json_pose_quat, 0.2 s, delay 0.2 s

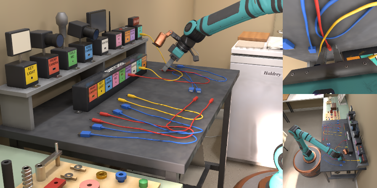R 665 -273 17, 59 6 -81, -9 100 1, 21. Camera 211 1380 463, 31 -89 -32, -94 -33 1
{"arm": {"position": [0.665, -0.273, 0.017], "rotation": [0.309, -0.041, 0.950, 0.016], "gripper": 0.021}}

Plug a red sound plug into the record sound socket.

{"arm": {"gripper": 0.000}}
